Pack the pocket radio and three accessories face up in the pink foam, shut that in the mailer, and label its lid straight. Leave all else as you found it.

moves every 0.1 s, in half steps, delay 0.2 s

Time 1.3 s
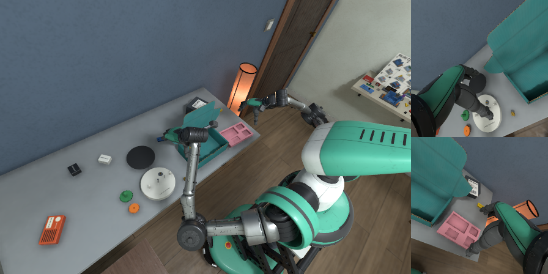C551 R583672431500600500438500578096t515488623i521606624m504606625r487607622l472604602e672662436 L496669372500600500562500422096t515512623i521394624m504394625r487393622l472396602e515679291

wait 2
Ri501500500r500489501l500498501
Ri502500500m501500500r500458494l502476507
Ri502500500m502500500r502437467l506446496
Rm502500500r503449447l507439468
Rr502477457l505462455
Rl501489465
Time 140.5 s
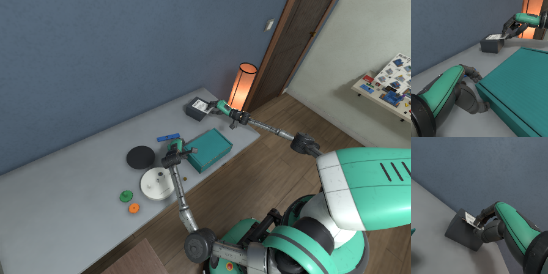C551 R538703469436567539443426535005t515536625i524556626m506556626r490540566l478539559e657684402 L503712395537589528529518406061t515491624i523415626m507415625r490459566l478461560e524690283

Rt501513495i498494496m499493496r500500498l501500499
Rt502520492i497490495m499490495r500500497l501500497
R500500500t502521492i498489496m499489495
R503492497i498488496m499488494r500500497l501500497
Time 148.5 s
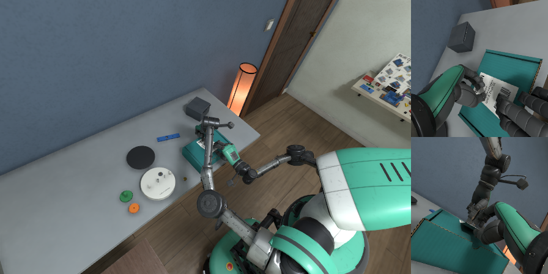C551 R543699393447556563466417545011t515533624i523559625m506560625r490541558l478541552e653698392 L529702406502598478511478403013t515467624i524441625m506439625r490459566l478461560e531669311

R545496510r500500502l500500502 Li500494501
R563498549t500502500r500500502
R562502572t500504500r500500502l500500502e587468529
R552508574r500500502e578464525
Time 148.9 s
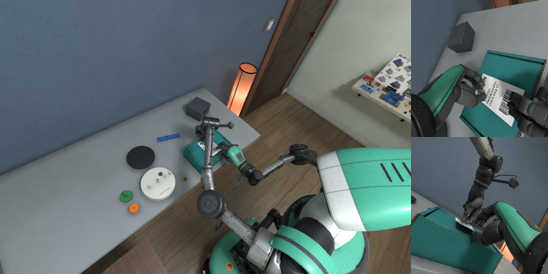C551 R550698393447556563465417545017t515528625i524561625m506561625r490540562l478540556e658698393 L529702405502598478511478403014t515467624i524439625m506439625r490459566l478461560e531669311

R532514552t500502500r500500502l501500502
R514518526r500500502 Li501495501
R504512509
Rl500500501
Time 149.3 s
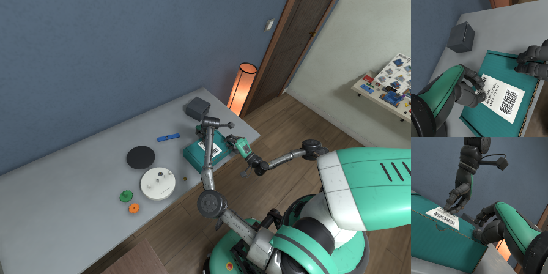C551 R560701406447556563465417545013t515532625i524561625m506561625r490540565l479539558e673692398 L529702406502598478511478403013t515467624i523439625m506439625r490459566l478461560e531669311

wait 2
Rt499498500 Li501495502
R498502500 L500504498
R498504500 L508504490
R500506500 L516504482500498498500
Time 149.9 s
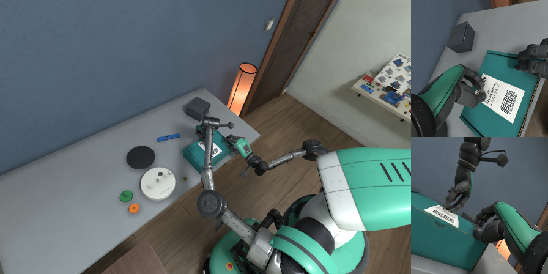C551 R560701407447556563466417545012t516534624i524561625m506561625r490540566l478539559e674692398 L529702406502598478511478403014t515467624i524439625m506439625r490459566l478461560e531669311

Rt499497501 L523506474
Rt499496501 L528506469
Rt499495501 L532506462i501499500
Rt499494501 L537506457e483512469
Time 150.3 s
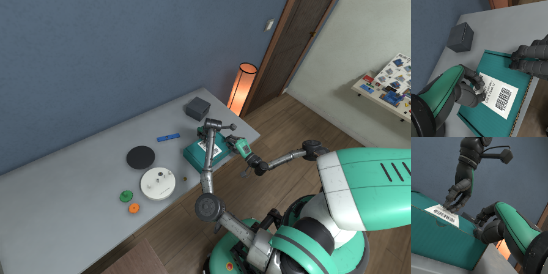C551 R560702407447556563466417545010t515535624i524561625m506561625r490540566l478539559e674692398 L532702402503598479512479403015t515467624i524436627m506439625r490459566l478461560e529671308

Rt499493501 L541506454i500501499
L537504455
L518504455i500501499
Rt499493502 L495502460i500501500
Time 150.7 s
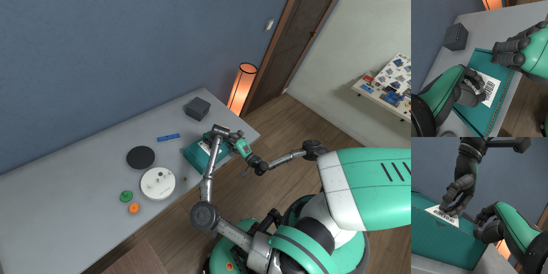C551 R560702407447556563466417545011t515534624i524561625m506561625r490540566l478539559e674692398 L540703394503598479512479403015t515467624i525436626m506439625r490459566l478461560e525675301

Rt499492502 L472500486
L457500516498500500500i499501500
Rt499491502 L451498538
L452498550
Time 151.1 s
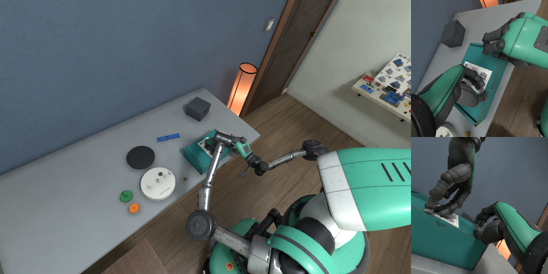C551 R560702407447556563466417545011t515534624i524561625m506561625r490540566l478539559e674692398 L540703386503598478512478403014t515467624i524438625m506439625r490459566l478461560e523677295

L453498554
Rt498491502 L457500555
L483500551
Rt498490501 L511500549i501499501
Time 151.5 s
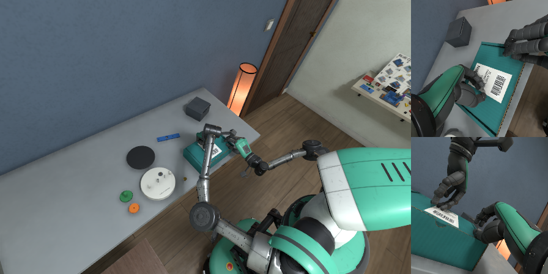C551 R560702407447556563466417545012t515534624i524561625m506561625r490540566l478539559e674692398 L530703396503597477512477403013t515467624i523439625m506439625r490459566l478461560e526673303

Rt499490501 L533502544
L543502535i501498501
Rt499489502 L548502503
L551502470i501496501e480518474
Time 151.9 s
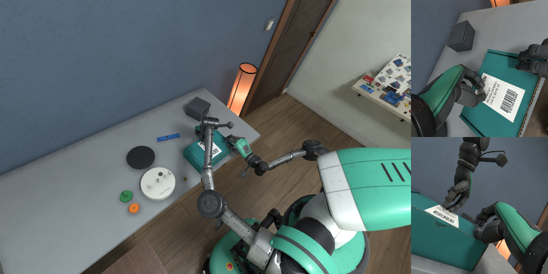C551 R560702407447556563466417545012t515534624i524561625m506561625r490540566l478539559e674692398 L530703406503597477512477403013t515467624i524441625m506439625r490459566l478461560e532669312

L548502450
L547502444
L549502446
Rt499489502 L546502448i500499500
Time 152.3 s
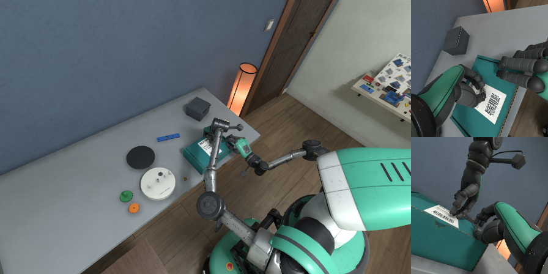C551 R560701407447556563466417545012t515534624i524561625m506561625r490540566l478539559e674692398 L541703402502598478512478403014t515467624i524438626m506439625r490459566l478461560e530672309

L527502467
Rt498488502 Li499500500
hold
Li499501500
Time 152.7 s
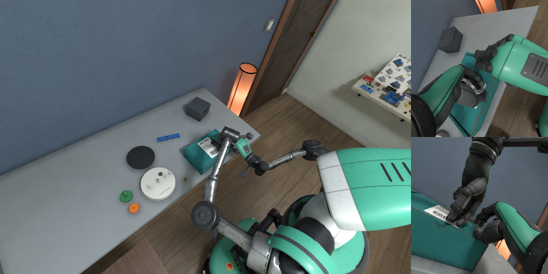C551 R560701407447556563466417545012t515533624i524561625m506561625r490540566l478539559e674692398 L549703393502598479512479403014t515467624i524437626m506439625r490459566l478461560e527676302

hold
L500500500
L495500497
L484502491
